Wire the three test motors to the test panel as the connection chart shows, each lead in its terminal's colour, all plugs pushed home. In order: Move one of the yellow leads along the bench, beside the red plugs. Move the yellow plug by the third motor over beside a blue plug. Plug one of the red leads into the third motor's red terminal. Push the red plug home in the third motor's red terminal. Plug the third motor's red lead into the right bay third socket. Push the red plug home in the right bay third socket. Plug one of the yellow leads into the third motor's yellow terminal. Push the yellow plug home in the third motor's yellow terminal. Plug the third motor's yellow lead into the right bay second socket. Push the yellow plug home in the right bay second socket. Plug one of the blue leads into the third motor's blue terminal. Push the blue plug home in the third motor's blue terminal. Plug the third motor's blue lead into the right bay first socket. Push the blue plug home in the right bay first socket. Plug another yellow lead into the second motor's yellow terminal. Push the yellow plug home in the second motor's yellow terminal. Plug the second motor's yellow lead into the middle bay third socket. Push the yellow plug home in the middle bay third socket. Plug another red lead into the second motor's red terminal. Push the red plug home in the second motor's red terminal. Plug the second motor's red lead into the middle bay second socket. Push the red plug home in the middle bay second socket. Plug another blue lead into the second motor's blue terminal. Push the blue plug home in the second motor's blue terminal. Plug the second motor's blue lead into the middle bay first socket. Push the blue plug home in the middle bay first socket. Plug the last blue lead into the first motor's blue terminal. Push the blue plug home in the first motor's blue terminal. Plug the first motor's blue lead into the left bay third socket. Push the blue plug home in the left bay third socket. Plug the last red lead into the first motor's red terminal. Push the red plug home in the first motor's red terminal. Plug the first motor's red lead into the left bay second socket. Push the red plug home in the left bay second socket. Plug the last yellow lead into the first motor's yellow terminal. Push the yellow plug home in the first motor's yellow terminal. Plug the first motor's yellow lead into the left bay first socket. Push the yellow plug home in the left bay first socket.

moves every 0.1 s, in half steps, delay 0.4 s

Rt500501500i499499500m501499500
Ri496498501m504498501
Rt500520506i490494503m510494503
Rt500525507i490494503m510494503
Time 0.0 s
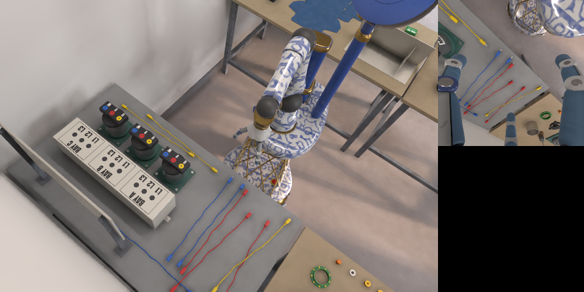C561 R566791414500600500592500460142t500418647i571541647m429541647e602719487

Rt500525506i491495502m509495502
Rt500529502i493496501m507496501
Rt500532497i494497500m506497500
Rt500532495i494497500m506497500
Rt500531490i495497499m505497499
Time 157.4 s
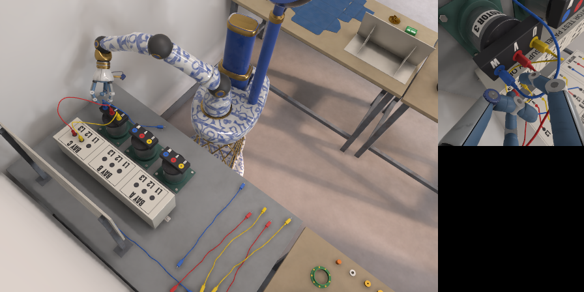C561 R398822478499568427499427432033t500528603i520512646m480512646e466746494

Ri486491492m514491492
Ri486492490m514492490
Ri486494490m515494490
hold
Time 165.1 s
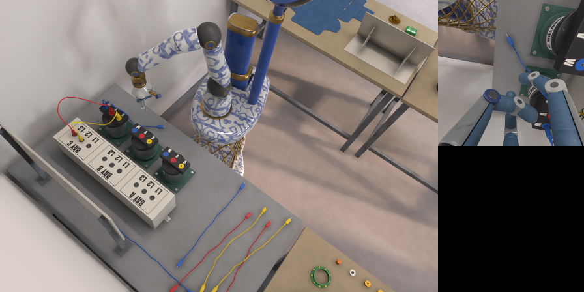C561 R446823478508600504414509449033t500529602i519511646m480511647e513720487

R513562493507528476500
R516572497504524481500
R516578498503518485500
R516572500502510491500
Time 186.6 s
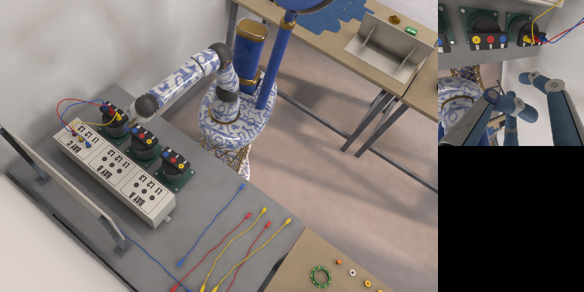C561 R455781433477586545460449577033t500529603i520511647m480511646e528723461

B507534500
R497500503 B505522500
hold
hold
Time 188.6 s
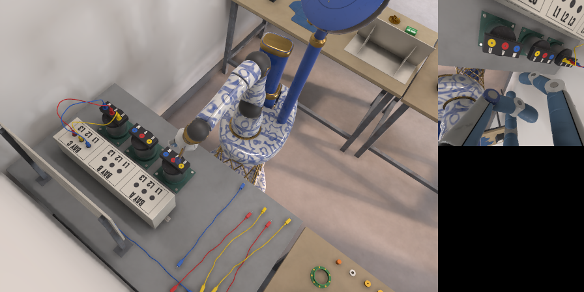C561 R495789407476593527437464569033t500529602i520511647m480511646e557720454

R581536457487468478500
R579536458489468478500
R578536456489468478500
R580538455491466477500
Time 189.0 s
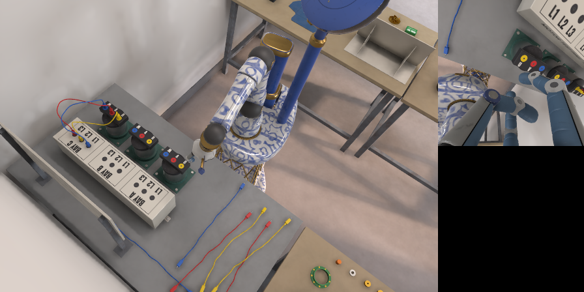C561 R515799396484598510417481552033t500529602i520511647m480511646e561718460

R580538455493466477500
R580536455495468477500
R580536455495468477500
R580538455495466477500
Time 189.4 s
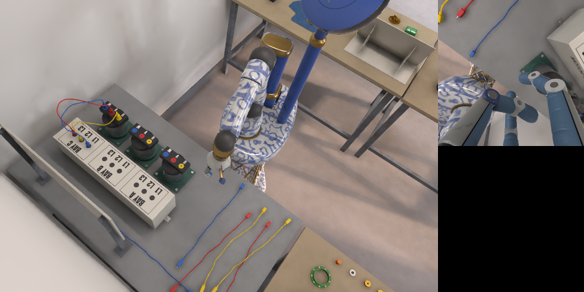C561 R532806387498600501405498531033t500529603i520511647m480511646e561719458

R578540456497466476500
R578540456499466476500
R578542454501468475500
R578544456503468475500
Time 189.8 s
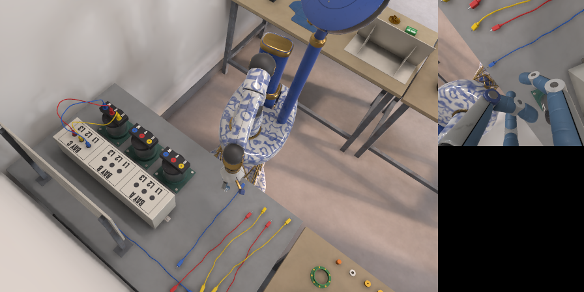C561 R550814378514599499401514507033t500529602i520511647m480511646e561720450

R578546456503468477500
R576546456505466476500
R576546456505466476500
R576550456507468478500
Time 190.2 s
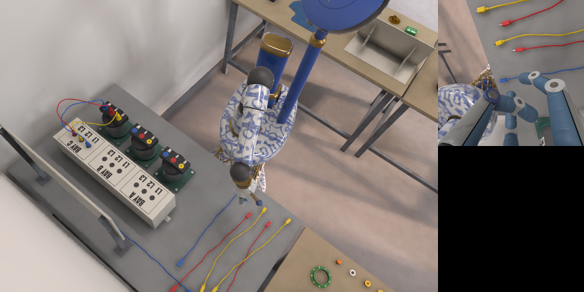C561 R565822370527596505405528487033t500529603i520511647m480511646e559723440

R578550456507468478500
R578552456509468477500
R579552458510468479500
R575556461510470481500
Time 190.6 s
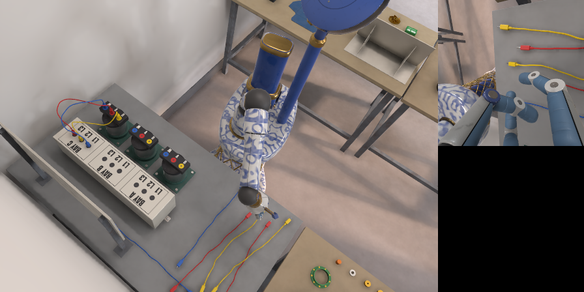C561 R583832360541589519418545464033t500529602i520511647m480511646e558735419

R569564470511474485500
R558572483508480488500
R538568498505490493500
R520556508
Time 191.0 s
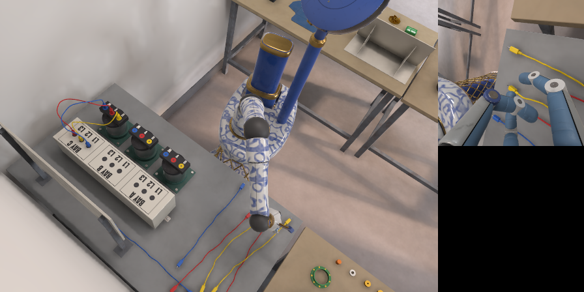C561 R600843352546581536436559451033t500529602i520511647m480511646e560754400

R508532506
hold
R500500500498500500500
hold
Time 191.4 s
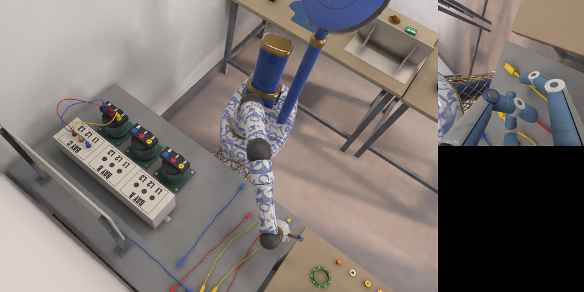C561 R609856351547576544444565448033t500529602i520511647m480511646e564768392

R501500504
R509508514
R518514525
R520520526
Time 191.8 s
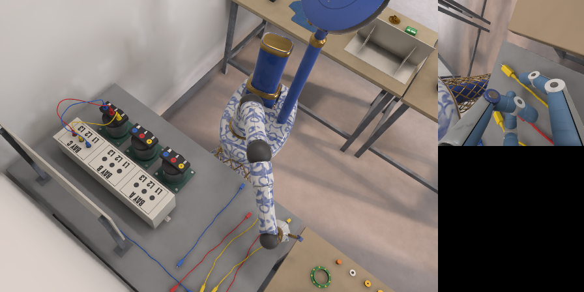C561 R610858351547577544444564448033t500529602i520511647m480511646e564768392

R520522524
R516522517
R511520512
R506514507
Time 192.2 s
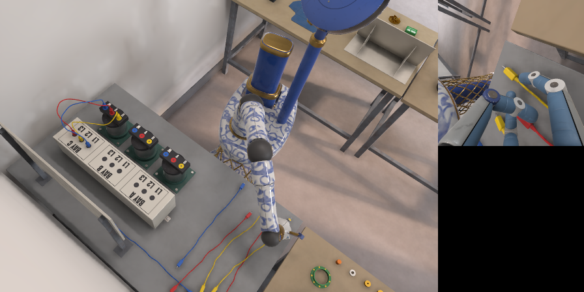C561 R613861355547577544444564448033t500529603i520511647m480511646e565767393

hold
hold
Ri500502501
Ri500501500m507496501
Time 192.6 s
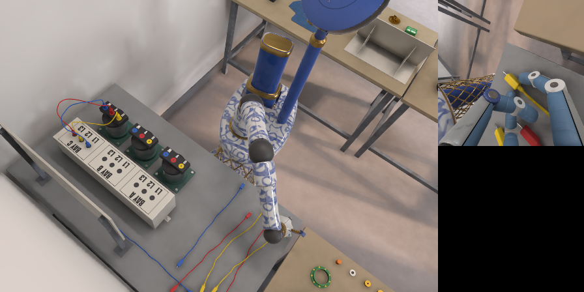C561 R615865358547577544444564448033t500529602i520511647m480511646e566767393

Rm515492492
Ri493496501m515492492
Ri489494498m514492492
Rm513492490
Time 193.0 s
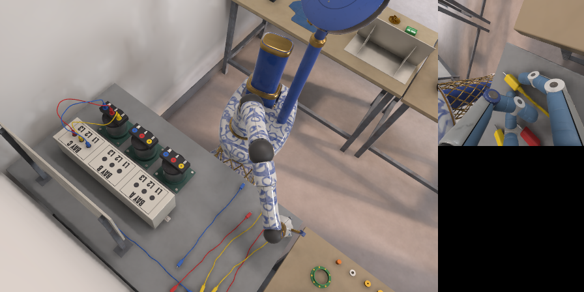C561 R615865358547577544444564448032t500529603i519511647m481511646e566767393

Rm514494490
Ri492498497m514497491
Ri491497496m510503495
Rt500499498i492496496m505506499
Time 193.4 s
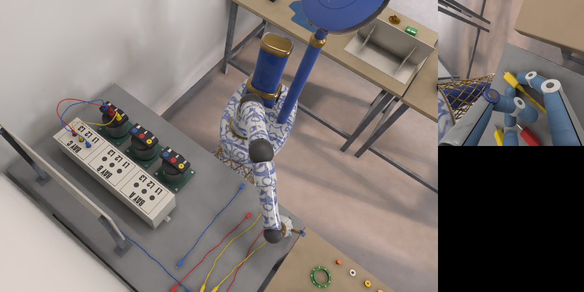C561 R615865358547577544444564448021t500529602i517508648m493501641e566767393

Rt500499499i493494496m501508502
Rm500509503
hold
Rt500501501
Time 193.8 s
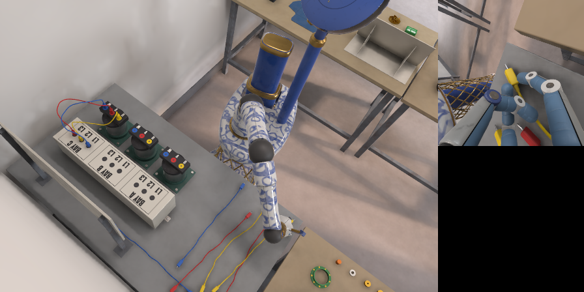C561 R615865358547577544444564448020t500529602i518509648m498495635e566767393

Ri493498497m506501497
Rt500500498i493500498m507498495
Ri493501500m508497500
Ri483495493m514494490
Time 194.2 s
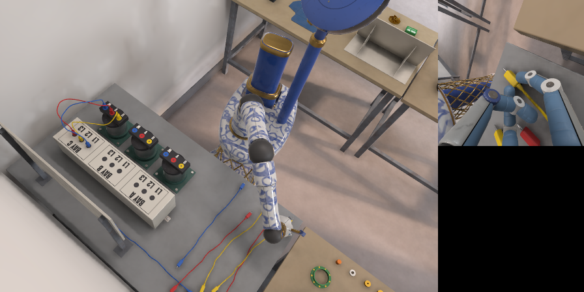C561 R615865358547577544444564448020t500528602i519506647m493502640e566767393

Ri483493491m513496490
Rm512498490
Rt500500501i485492492m509504495
Ri489491493m506508499
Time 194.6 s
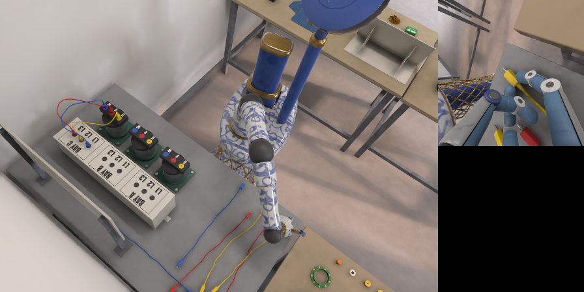C561 R615865358547577544444564448020t500528600i519507648m494501641e566767393

Rt500500502i493489495m501510504
hold
hold
hold
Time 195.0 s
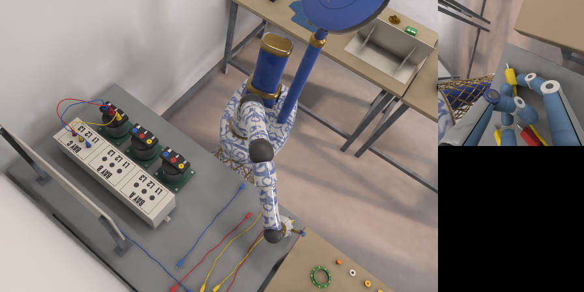C561 R615865358547577544444564448019t500528600i515509647m499493633e566767393

hold
Rt500500498
Ri491499497m507499496
Rt500500499i493502498m507497496
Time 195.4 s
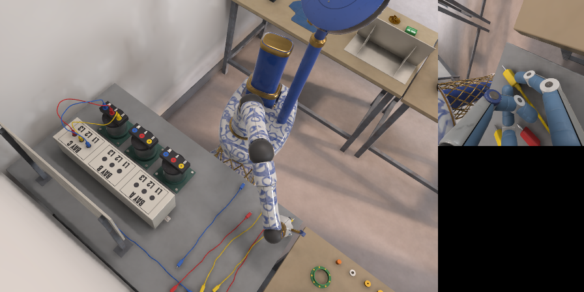C561 R615865358547577544444564448019t500528602i518502646m492500640e566767393

Ri495503499m507496495
Rt500500501i507504499m493504499
Rt500500502
Ri508503499m494505499
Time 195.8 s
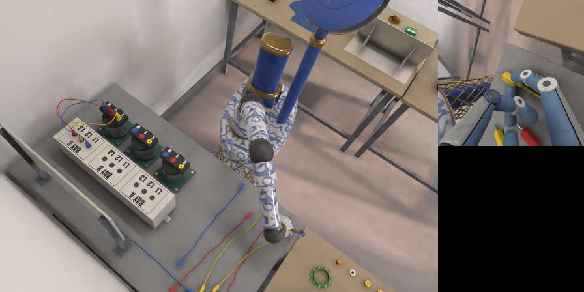C561 R615865358547577544444564448019t500528600i516499645m493503641e566767393

Ri506505500m491506501
Rt500500498i500506502m492506505
Ri497506502m496503504
Ri496505502
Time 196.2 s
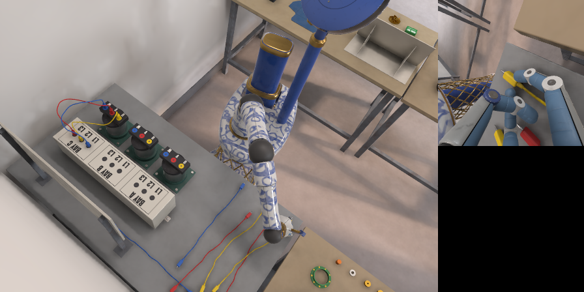C561 R615865358547577544444564448026t500528602i521502644m488506640e566767393

Ri497503501m500500503
hold
Ri498501500
Rt500500501i497502500
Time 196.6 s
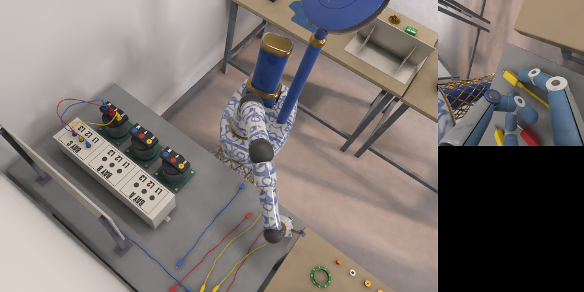C561 R615865358547577544444564448033t500528600i522510646m481511644e566767393

Rt500500502i496503500m500500501
hold
Rm499501501
Rt500500501i500503501m499501501
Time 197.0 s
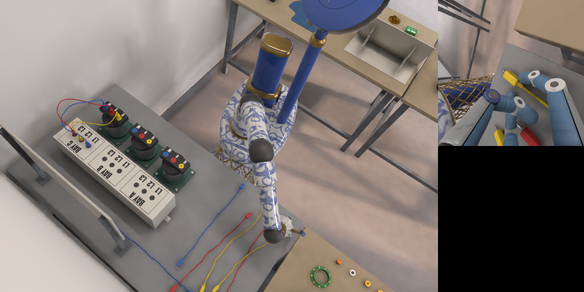C561 R615865358547577544444564448033t500528600i520511646m480511646e566767393

Ri503502501
R507502505i505502501
R514502509i507501501m498502500
R514502507i508501502
hold
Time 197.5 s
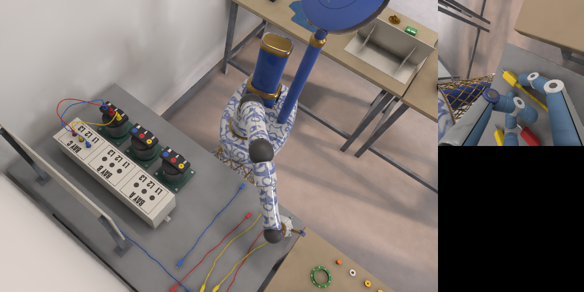C561 R615865358547577544444564448032t500528602i517512646m481511647e566767393

hold
hold
Ri491498501m508496500
Ri490497500m509495499
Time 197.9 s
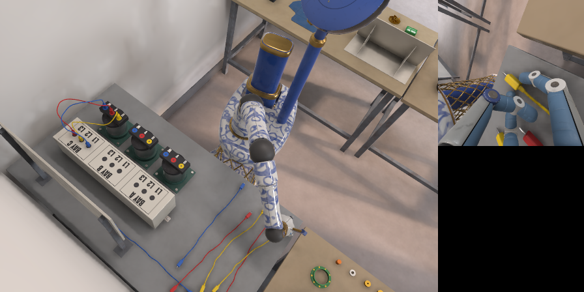C561 R617865359547577544444564448034t500528603i522511647m480511646e567767393

hold
Ri494499499
Ri496499500
Ri495499500m504499500
Ri494499500m505498500
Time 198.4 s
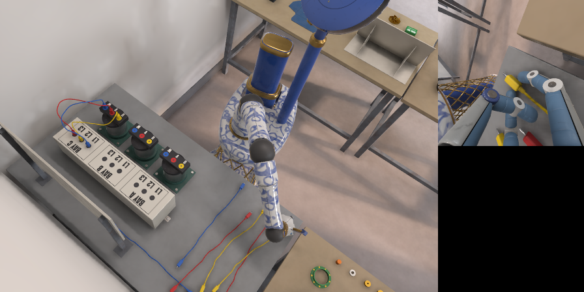C561 R617865359547577544444564448026t500528603i516508648m486508646e567767393

Ri495499499m506498499
hold
hold
Ri486493492m515492491
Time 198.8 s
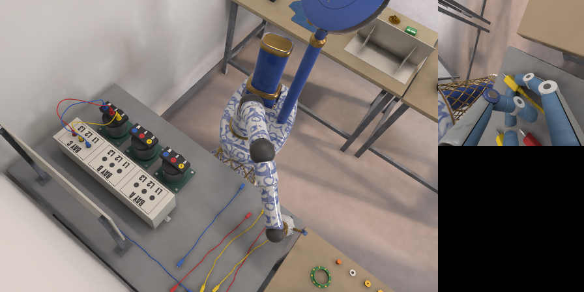C561 R617865359547577544444564448023t500528603i514507648m487507646e567767393

hold
Rm514494492
Ri486497494m513500495
Rm512502496
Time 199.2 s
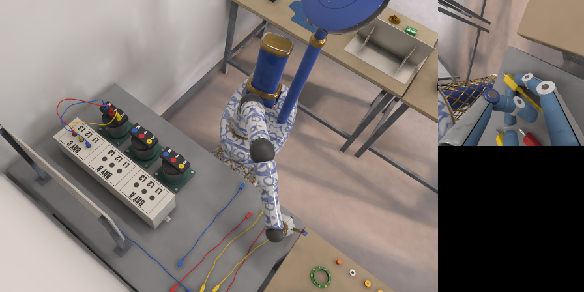C561 R617865359547577544444564448022t500528603i513507649m487506647e567767393

hold
Rt500500498
hold
hold
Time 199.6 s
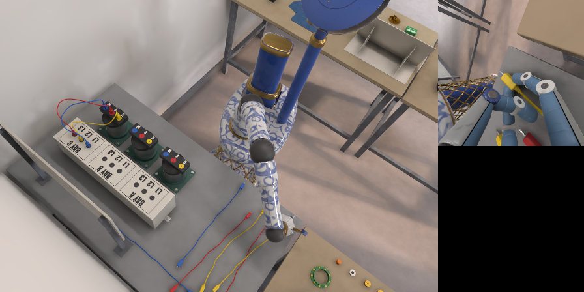C561 R617865359547577544444564448019t500528603i514503647m489501645e567767393

R486478509500496498500
R469452517502492498500
R452430525502490498500
R443420531504488499500
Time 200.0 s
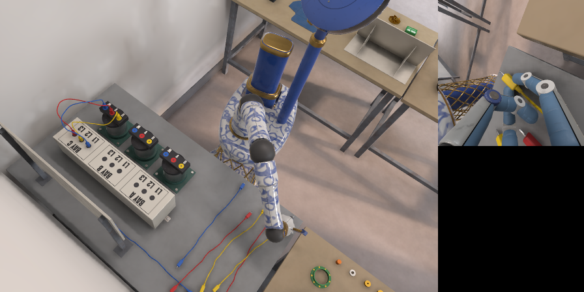C561 R617865359547577544444564448020t500528601i514503648m489502646e567767393

R437416539505484497500
R432420542505482497500
R428426547507482496500
R425430552509480496500
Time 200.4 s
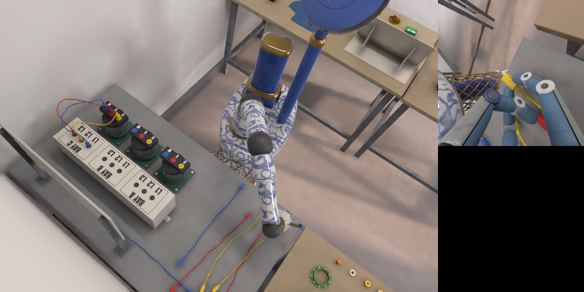C561 R610854363546576546448565445020t500528601i514503648m489502646e564760396

R425436558509478496500
R428438561509478496500
R429442565509478496500
R427444568508476498500
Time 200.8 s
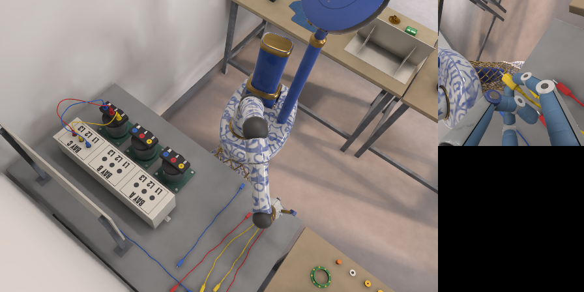C561 R596838373542574554456568441020t500528601i514503648m489502646e558748405

R430448571506474499500
R431450577504474501500
R434454580502474502500
R435456584500474502500
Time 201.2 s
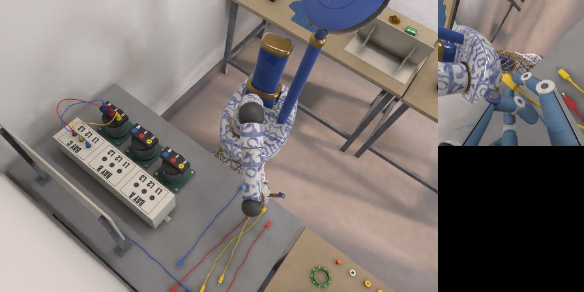C561 R580826386535570563467572438020t500528601i514503648m489502646e553740414

R437458586498474502500
R440460587498472502500
R440462589498472500500
R441464591496472501500
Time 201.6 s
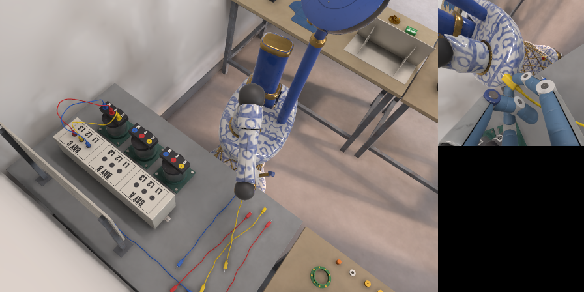C561 R566816402523569568479572434020t500528601i514503648m489502646e553730427

R441464591497472503500
R441464591497472503500
R441466591496472501500
R441468591494472501500
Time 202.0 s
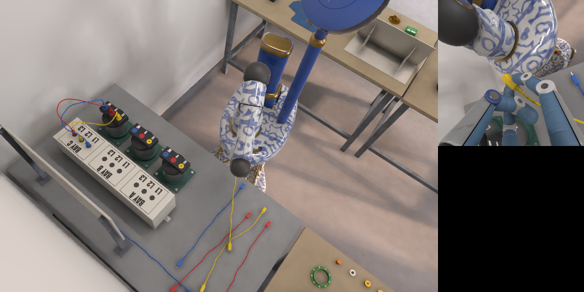C561 R553808421510572569491570429020t500528601i514503648m489502646e556722444

R436470590494474499500
R431474587492474500500
R429480584492476500500
R429484577492478500500
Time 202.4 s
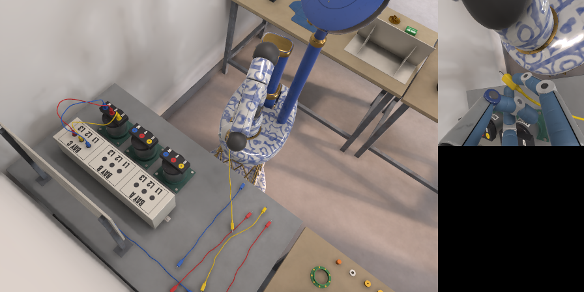C561 R540801440497575566505566425020t500528601i514503648m489502646e565718465

R440488563492482500500
R457492545494488499500
R477496526
R492498510500496502500
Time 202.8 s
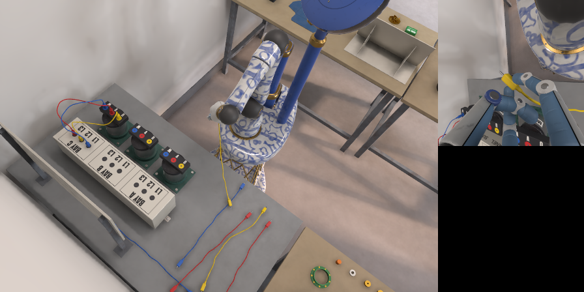C561 R523796459486581558520559422020t500528601i514503648m489502646e577720486

R498500500
hold
hold
hold
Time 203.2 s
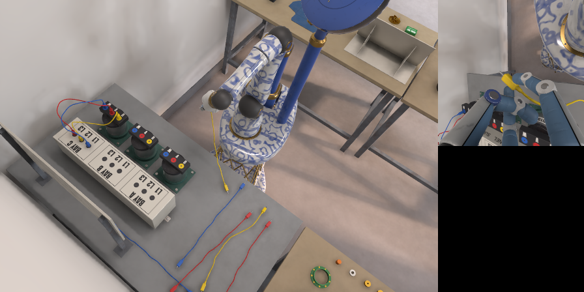C561 R517795466484583554525556421020t500528601i514503648m489502646e580721490

hold
hold
R476496512493502497500
R448492524485504495500
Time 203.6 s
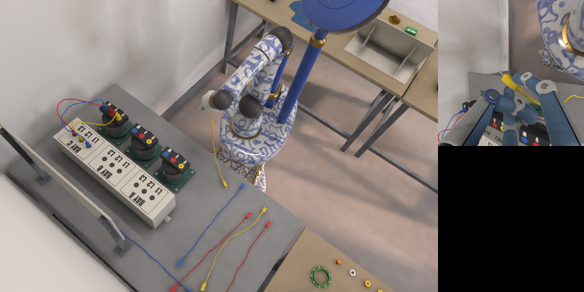C561 R517795465483582554525557422020t500528601i514503648m489502646e580721490

R422490534476506493500
R409490541472506492500
R401490545467506491500
R399492543468506493500
